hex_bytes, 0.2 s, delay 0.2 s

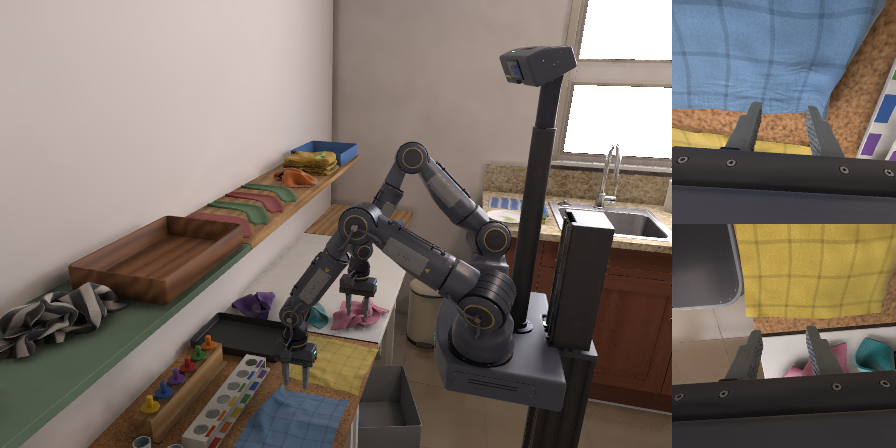R 80 788 1400, 0 100 0, -96 0 28, 45. L -99 874 1159, 1 100 0, -96 1 28, 45. Base. Camera 1670, 0 33 94, 100 -1 0

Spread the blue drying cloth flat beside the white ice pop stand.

80080080080080080097D81C8148AE80080080096A800800800
